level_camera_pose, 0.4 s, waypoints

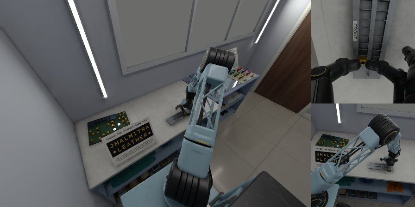R 287 893 805, -1 100 4, -55 -4 83, 8, tips 0 -17 158, 30 95 176, 0 15 160, -30 95 176. Base. Camera 1731, 0 69 72, 100 0 0
R572723451499600504445496583008t500500500i500500500m500500500r500500500 B500500500

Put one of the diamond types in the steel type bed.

R572724451499600504445496583000t500504497i500501500m500493496
